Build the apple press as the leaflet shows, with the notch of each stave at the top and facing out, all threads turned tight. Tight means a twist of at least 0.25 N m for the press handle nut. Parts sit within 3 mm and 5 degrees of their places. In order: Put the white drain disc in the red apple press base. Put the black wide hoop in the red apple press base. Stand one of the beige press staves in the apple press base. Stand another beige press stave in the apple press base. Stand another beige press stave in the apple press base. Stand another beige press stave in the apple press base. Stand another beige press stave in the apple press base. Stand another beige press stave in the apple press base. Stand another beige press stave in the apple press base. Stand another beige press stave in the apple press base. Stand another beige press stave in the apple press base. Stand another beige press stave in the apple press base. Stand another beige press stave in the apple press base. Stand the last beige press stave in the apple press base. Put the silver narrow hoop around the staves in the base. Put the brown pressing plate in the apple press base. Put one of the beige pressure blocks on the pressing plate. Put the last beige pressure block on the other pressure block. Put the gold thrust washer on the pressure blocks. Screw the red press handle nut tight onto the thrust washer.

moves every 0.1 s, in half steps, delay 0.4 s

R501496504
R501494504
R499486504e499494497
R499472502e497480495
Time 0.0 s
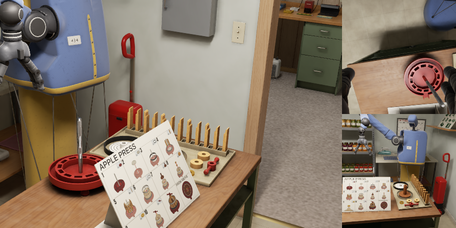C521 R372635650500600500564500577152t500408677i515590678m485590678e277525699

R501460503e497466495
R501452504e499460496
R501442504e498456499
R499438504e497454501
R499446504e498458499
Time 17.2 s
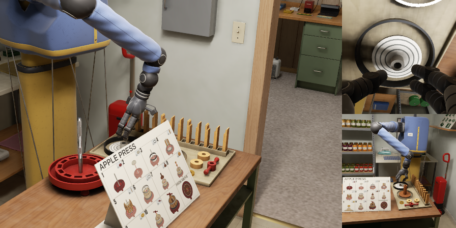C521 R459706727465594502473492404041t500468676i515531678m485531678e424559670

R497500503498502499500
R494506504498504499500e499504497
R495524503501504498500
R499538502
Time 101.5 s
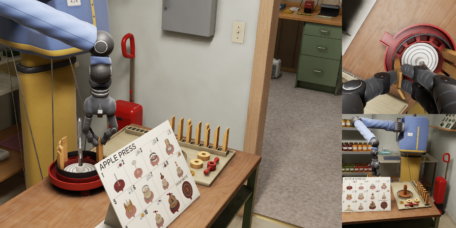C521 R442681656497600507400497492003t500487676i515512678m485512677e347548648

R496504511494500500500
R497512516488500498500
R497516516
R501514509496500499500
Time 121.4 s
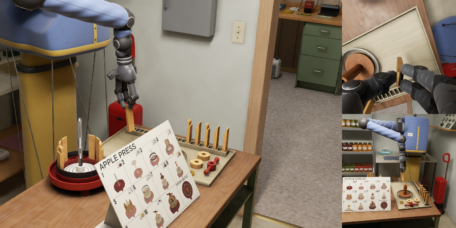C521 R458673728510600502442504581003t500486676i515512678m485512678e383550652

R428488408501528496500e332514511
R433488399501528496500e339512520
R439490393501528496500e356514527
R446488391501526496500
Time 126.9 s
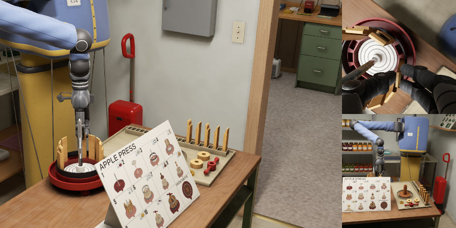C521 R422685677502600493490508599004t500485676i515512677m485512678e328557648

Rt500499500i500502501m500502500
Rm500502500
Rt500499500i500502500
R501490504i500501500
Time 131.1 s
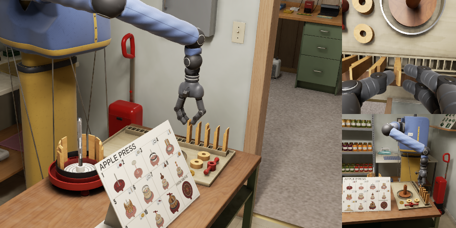C521 R526694743500600500409500541014t500481676i515518678m485517678e446560687

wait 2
Rt500504500i500496500m500496500
hold
Rt500504500i500496500
Rt500504500i500496500m500496500
Rt500501500i500496500m500496500
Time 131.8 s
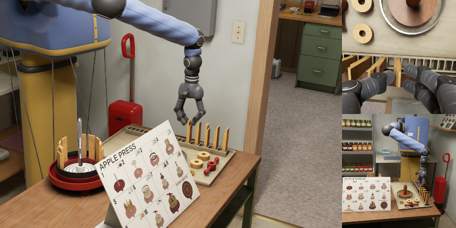C521 R526694743500600500409500541014t500481676i515517678m485517678e446561687

Ri500499500m500501500
Rt500505498i500497499m500498499
Rt500510496i500495497m500495497
Rt500512495i500492497m500492497
Rt500510496i500492497m500492497
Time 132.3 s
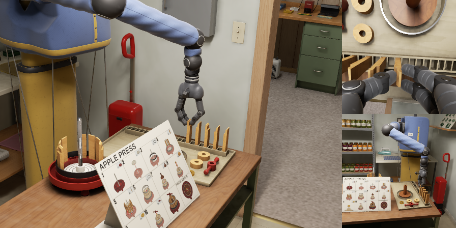C521 R526694743500600500409500541005t500485677i515513678m485513678e446561687

Rt500510496m500492497
hold
R499478502
R499448502
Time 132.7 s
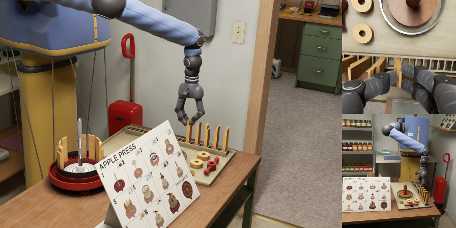C521 R526694743500600500409500541003t500487676i515512678m485513677e446561687

R498418499
R492400493
R480398472502500501500e461436472
R461408447504500501500e439438456
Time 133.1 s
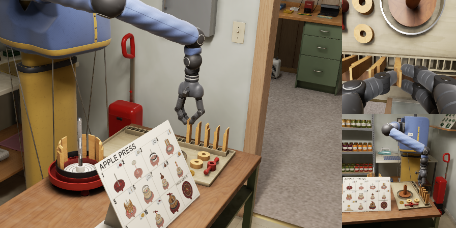C521 R526693743500600500409500541003t500487676i515512678m485513677e446560687

R447424421504500501500
R439438406504500499500
R434450402
R432454401504502501500
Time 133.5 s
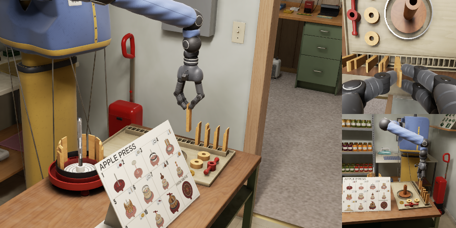C521 R524675740501600500409501541003t500487676i515512678m485513677e441548683

R435452404504502501500e401472450
R435452404e400474454
R433452404504500501500e401476460
R431454403504500501500e400480464
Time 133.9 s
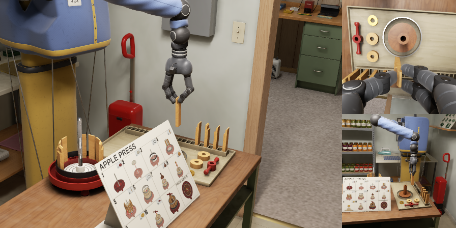C521 R510660719501600503409500541003t500487676i515512678m485513677e421540670

R429452404504502499500e397484467
R426450407e398486472
R423452409504500501500e400488477
R422452412504500501500e403488482
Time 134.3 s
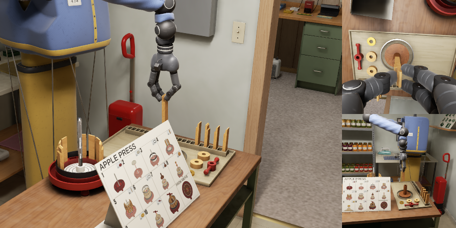C521 R497651698502600506409499542003t500487676i515512678m485513677e400534660

R418450418504500499500e401488486
R412452422e398488489
R407454426502502501500
R403460431504502501500
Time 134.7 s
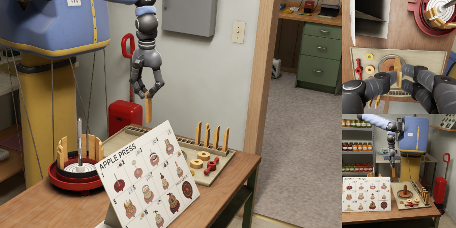C521 R481641678502599510409498542003t500487676i515512678m485513677e377530654

R403482436e411496500
R407512439504500501500e417492504
R420544448e437512500
R438572460502500501500e456540494
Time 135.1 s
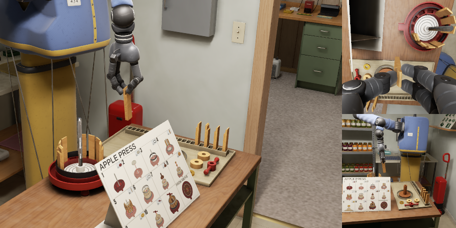C521 R463632661504599512410498543003t500487676i515512678m485513677e355527652

R458590473502500501500e473546491
R472596484502502501500
R482596492
R487596496501500498500
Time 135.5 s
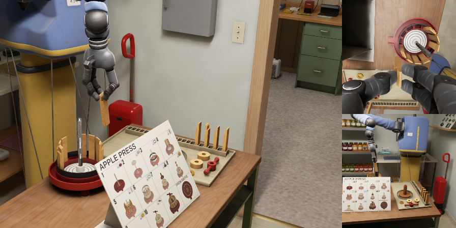C521 R444637649503599515410497543003t500487676i515512678m485513677e337528652

R492588499501500498500
R495578503
R499554504501500498500
R499524502
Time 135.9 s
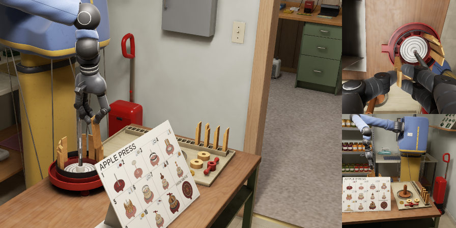C521 R439658645503598517410495543003t500487676i515512678m485513677e334537650

R499502502
R499496504
Ri500491496
R501504503500502500500
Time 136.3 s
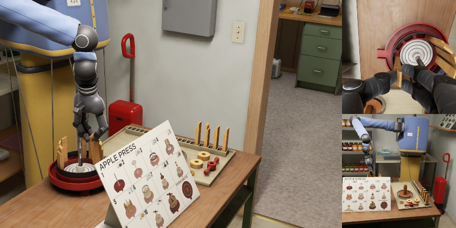C521 R438673645504598519410495543003t500487676i515512678m485513677e335545648

R501518503500504500500
R501526503
R501524503
R501514503499500497500
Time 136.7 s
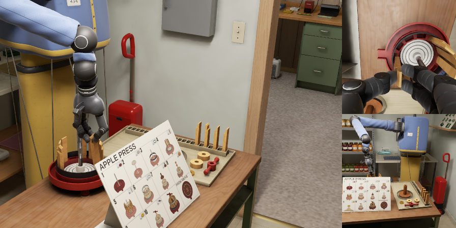C521 R438673645504598518410496543003t500487676i515512678m485513677e335546648

hold
hold
hold
hold
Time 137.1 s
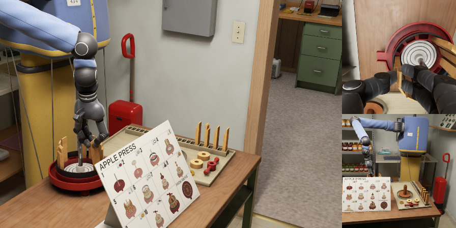C521 R438678645505598518411496545003t500487676i515512678m485513677e336548648

R501502504
R499508504502500501500
R497506501
R499500497
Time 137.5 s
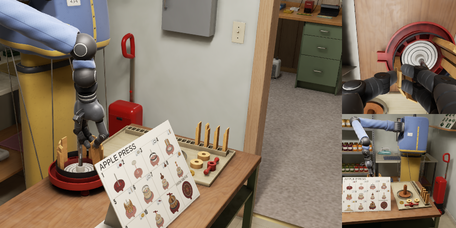C521 R438678645505598518411497545003t500487676i515512678m485513677e335549648

R501496504493500502500
R504496514488500504500
R507498523483500507500
R509502524483500507500
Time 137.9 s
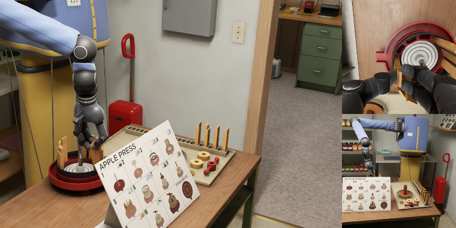C521 R438680645505598519411496545003t500487676i515512678m485513677e336550648

R507500517488500504500
R502498507
hold
hold
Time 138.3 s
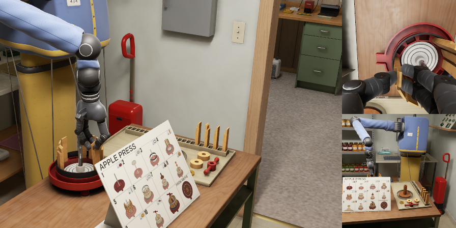C521 R439680647502599510411497545003t500487676i515512678m485513677e338549648

R499498504
hold
R500498506
hold
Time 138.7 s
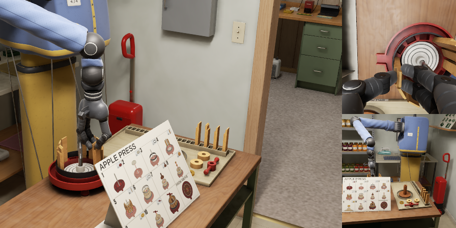C521 R440681648501600507411498545003t500487676i515512678m485513677e341548648

hold
hold
R501504509493500502500
R503512516489500502500
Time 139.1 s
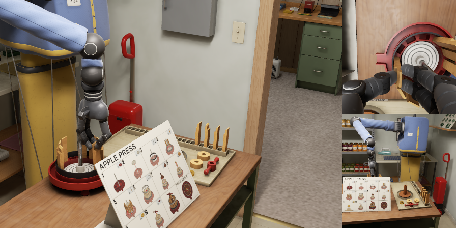C521 R440681648501600507411497545003t500487676i515512678m485513677e341548648

R503516516492500504500
R504514508497500503500
R501512503
R499510502
hold
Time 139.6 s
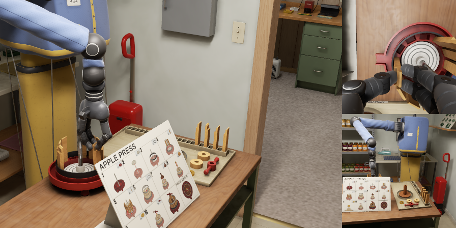C521 R440683649500600503411499545003t500487676i515512678m485513677e342548648

hold
Rt500507497i500494498m500494498
Rt500502499i500498499m500498499
Rt500499500i500501500m500501500
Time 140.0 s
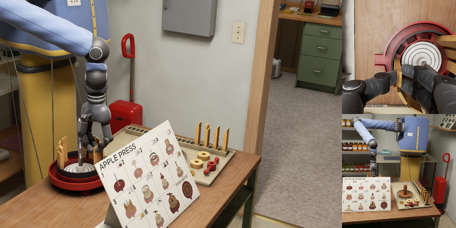C521 R440686650498600502411498545003t500487676i515512678m485513677e345550647

Rt500498500i500502500m500502500
Rt500497500i500503500m500503500
Ri500503500m500503500
Rt500498500m500502500
Rt500498500i500502500
Rm500501500
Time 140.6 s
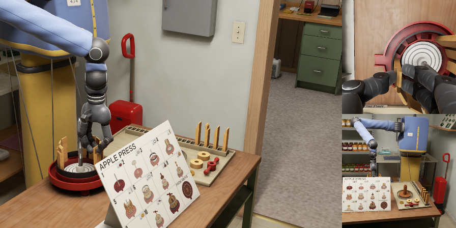C521 R440686650499600502411498545006t500485676i515514678m485514678e345550647

hold
R501492503t500499500i500501500
R501466503
R501434504e492470504
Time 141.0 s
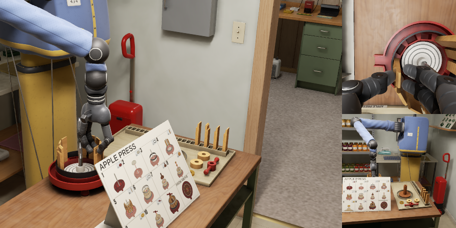C521 R440686650498600502411498545011t500483676i515516678m485517678e345550647

R509406510
R525394519500502500500
R552408534501520503500
R578432550501542503500e570472505
